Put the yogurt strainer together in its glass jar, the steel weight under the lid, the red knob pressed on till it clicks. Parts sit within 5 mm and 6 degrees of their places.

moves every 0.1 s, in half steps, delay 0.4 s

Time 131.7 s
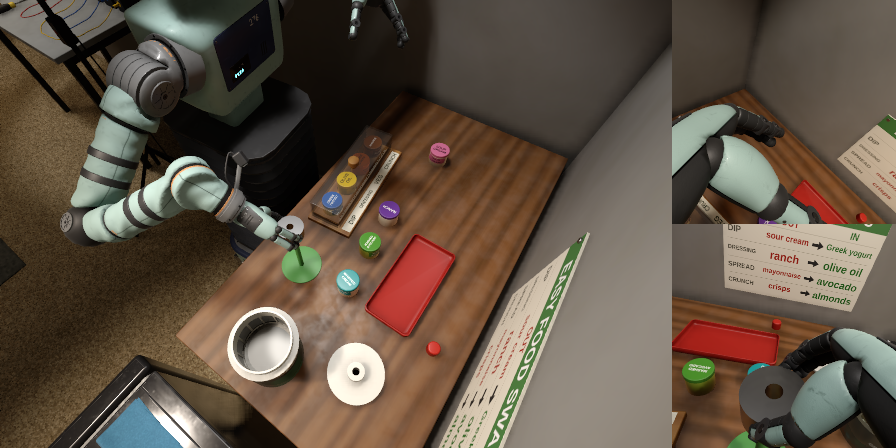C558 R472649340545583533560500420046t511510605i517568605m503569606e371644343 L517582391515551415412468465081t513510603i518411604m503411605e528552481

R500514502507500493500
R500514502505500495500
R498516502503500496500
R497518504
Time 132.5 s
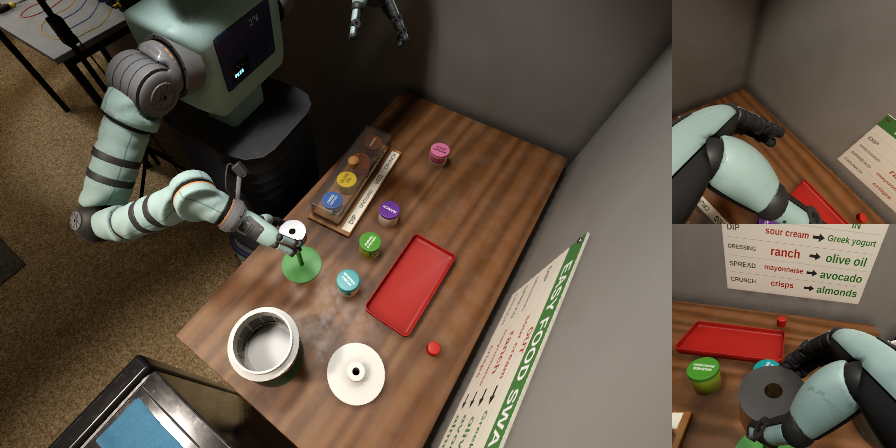C558 R473655340549579537560501420046t513510605i517568605m503568606e369650349 L517582391515551415412468465081t513510603i518411604m503411605e528552481

R498548502
R499558504
R499564504
R497566504
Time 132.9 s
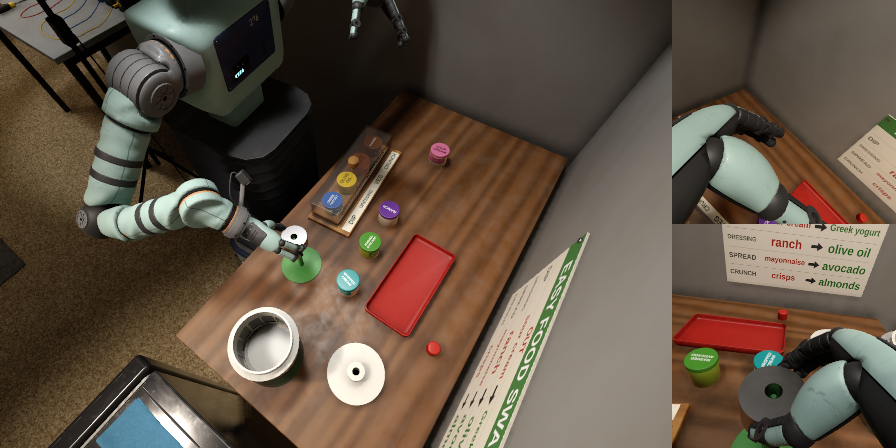C558 R473662340549579538560501420046t512510604i518568605m503569605e369655354 L517582391515551415412468465081t513510603i518411604m503411605e528552481

R497560504
R500550502
R498536502
R497520504
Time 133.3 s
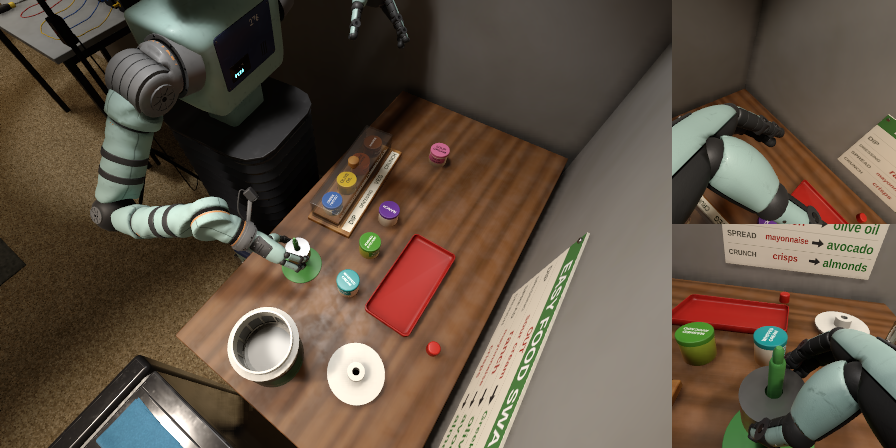C558 R473675340549579538560501420046t512510604i518568605m503569605e369660361 L517582391515551415412468465081t513510603i518411604m503411605e528552481

R498506502
hold
hold
hold
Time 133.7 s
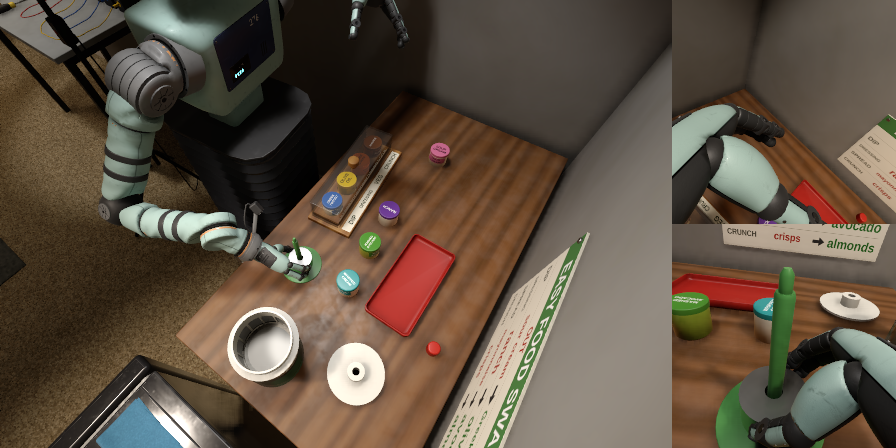C558 R473687340549579538560501420046t512510604i518568605m503569605e368663367 L517582391515551415412468465081t513510603i518411604m503411605e528552481

R500496502t502516498i500491499m500494499
Rt500499500i500499500m500499500
R499494504i500501500m500501500
Rt500499500i500502500m500502500
Rt500499500i500502500m500503500
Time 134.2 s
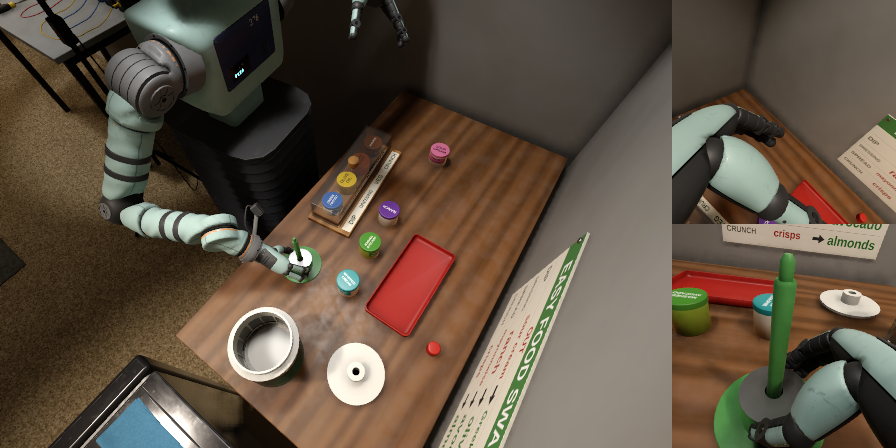C558 R473687340549579538560501420046t512510604i518568605m503569605e368664368 L517582391515551415412468465081t513510603i518411604m503411605e528552481

Rt500498500i500503500m500503500
Rt501492500i500508500m500508500
Rt501491500i500510500m501510500
Ri500506500m501506500
Rt501497500
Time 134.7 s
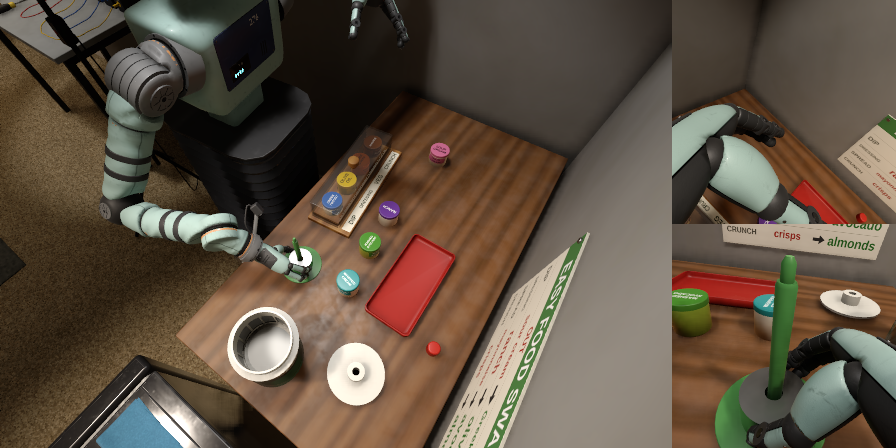C558 R473687340549579538560501420051t511507604i518571605m502571606e368664368 L517582391515551415412468465081t513510603i518411604m503411605e528552481

R498492502
R496482499
R494472499t500501500
R492464497
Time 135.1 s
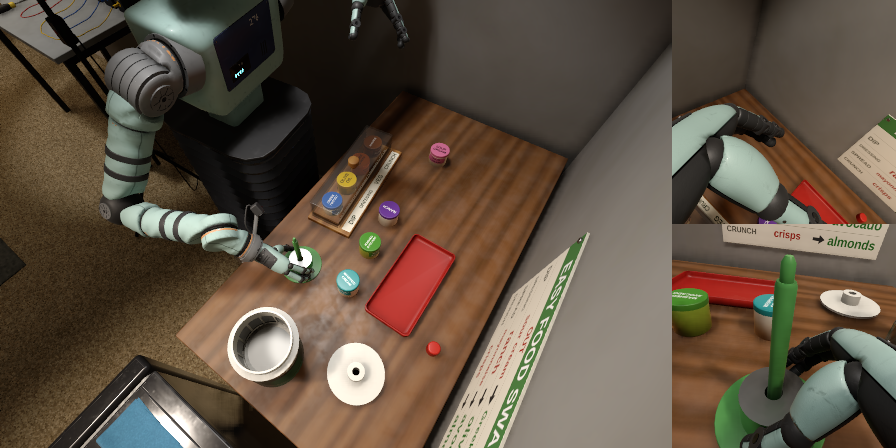C558 R473687340549579538560501420069t512499604i518580605m503580606e368664368 L517582391515551415412468465081t513510603i518411604m503411605e528552481

R491466495e494490487
R490472497e495492491
R494480499
hold
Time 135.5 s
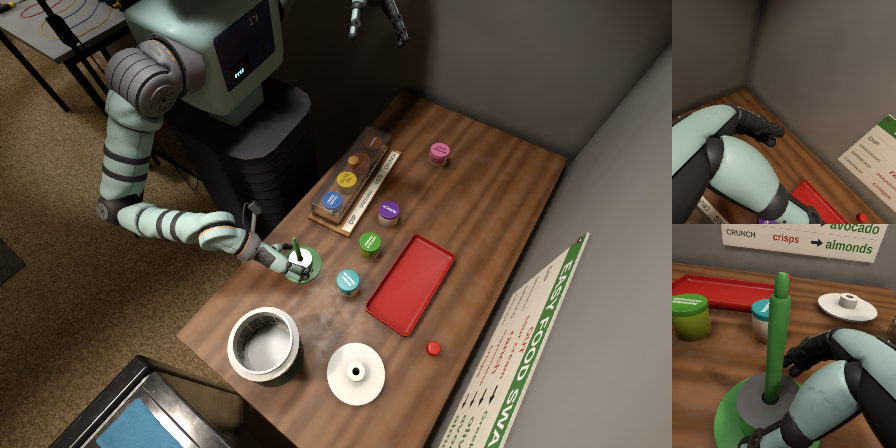C558 R472683339549579538560501420069t513498604i518580605m503580606e367662365 L517582391515551415412468465081t513510603i518411604m503411605e528552481

R500494502
hold
hold
R498492502503500496500t500506500i499495500m500495500
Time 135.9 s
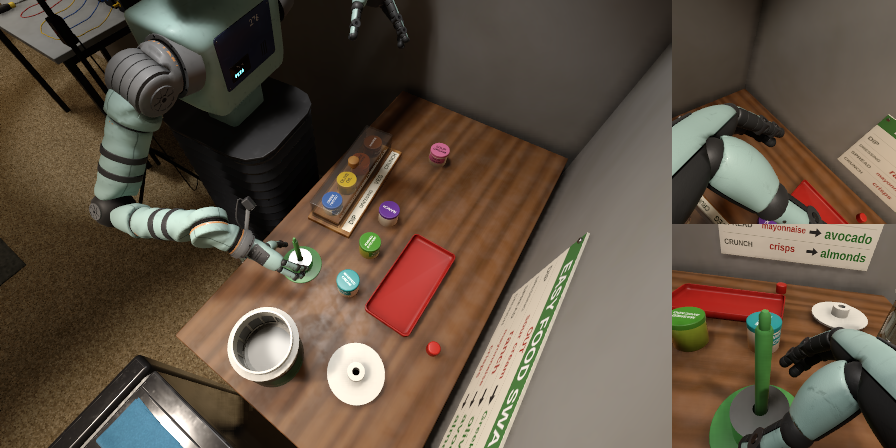C558 R471679338549579538560501420069t513499604i518580605m503580606e366660364 L517582391515551415412468465081t513510603i518411604m503411605e528552481

R498488502505500493500t500511500i499489500m500489500
R498480502508500489500t500512500i500489500m500489500
R498474502510500485500t500511500i500489500m500488500
R498466502513500480500t500511500i500489500m500489500
R500462502516500476500t500505499i500496499m500498499
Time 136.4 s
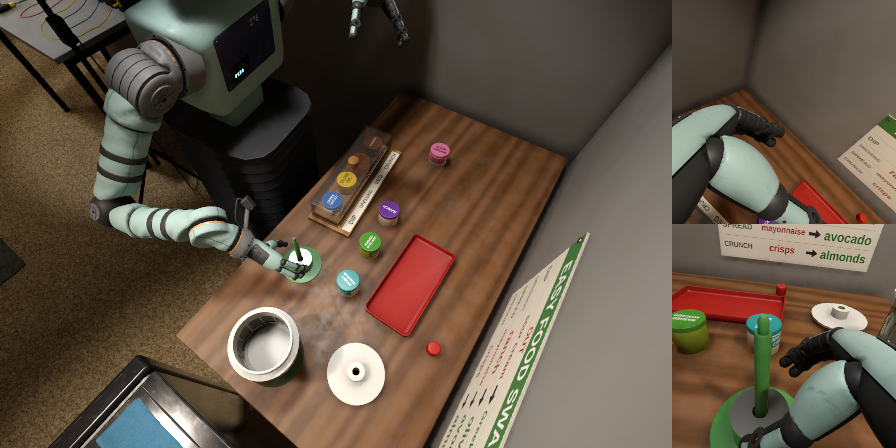C558 R471678338550578538560501420066t513500605i518579606m503579606e366660364 L517582391515551415412468465081t513510603i518411604m503411605e528552481

R500466502515500478500t502525493i500484496m500491497
R499472504513500482500t500501500i500498500m500497500
R505482507t500508498i500494499m500495499
R510494512503500496500t499491502i500505501m500501501
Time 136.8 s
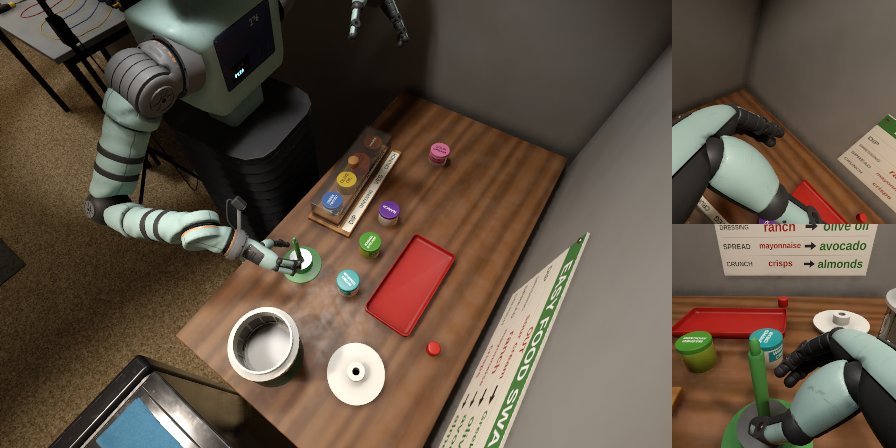C558 R471673338558568544560501420037t513514605i518564606m503564606e364659364 L517582391515551415412468465081t513510603i518411604m503411605e528552481

R509498509i500503501
hold
hold
Rt500499501
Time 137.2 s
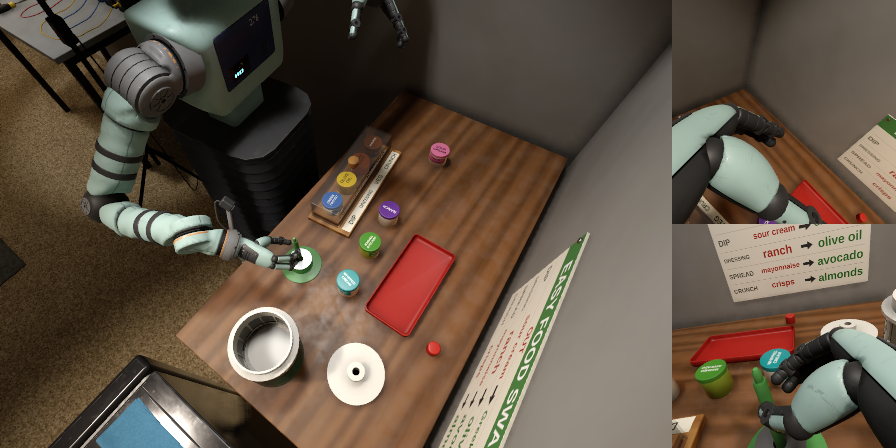C558 R472667339566556550560500420019t513525603i518556604m503558604e363659366 L517582391515551415412468465081t513510603i518411604m503411605e528552481

hold
hold
hold
R499498504
hold
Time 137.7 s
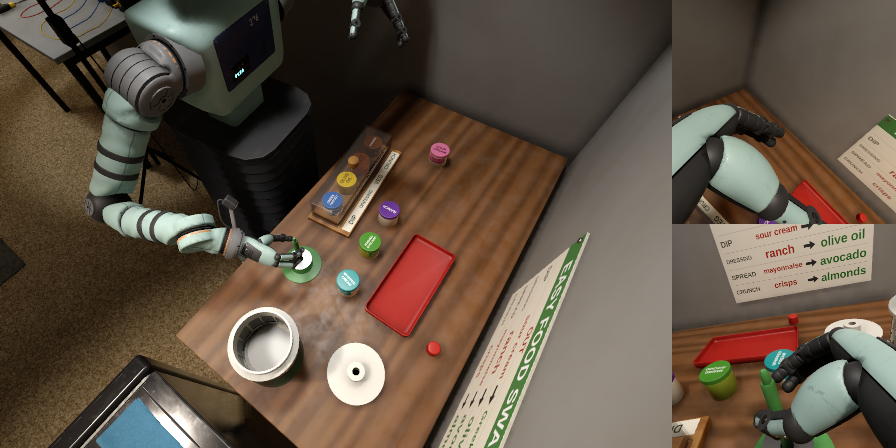C558 R472667339566556550560500420028t513519605i518559605m503560605e363659366 L517582391515551415412468465081t513510603i518411604m503411605e528552481

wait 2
Rt500506500i500495500m500495500
hold
Rt500506500i500495500m500495500
Rt500506500i500495500m500495500
Rt500505500i500495500m500495500
Rt500505500i500494500m500495500
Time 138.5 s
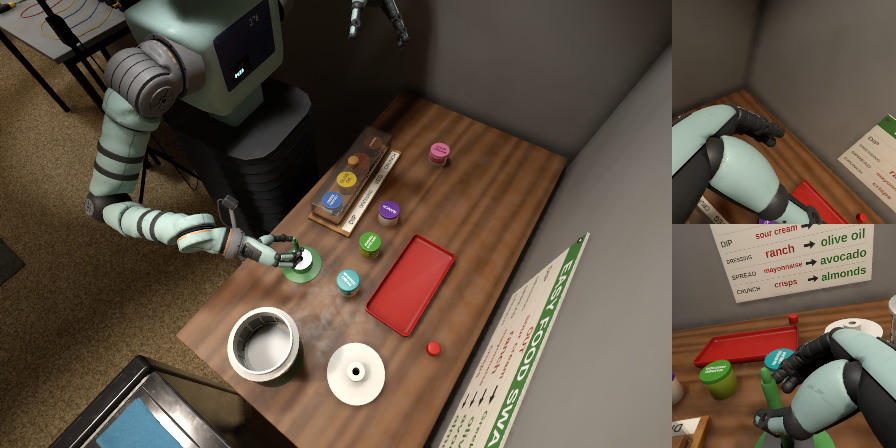C558 R472667340566556550560500420021t513523605i518556605m503556605e363660366 L517582391515551415412468465081t513510603i518411604m503411605e528552481

Rt500506500i500494500m500495500
Rt500501500i500499500m500495500
Rt500505498i500496498m500499499
Rt501511496i499492497m500498498
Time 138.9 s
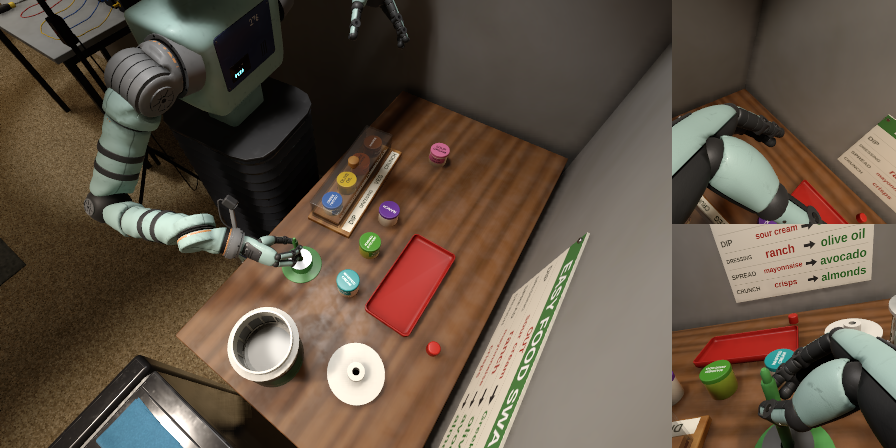C558 R472667340566556550560500420010t513528605i518551606m503551605e363660366 L517582391515551415412468465081t513510603i518411604m503411605e528552481

Rt502517494i499489496m500496498
Rt502518494i499488496m500495498
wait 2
Rt502517493i500488495
hold
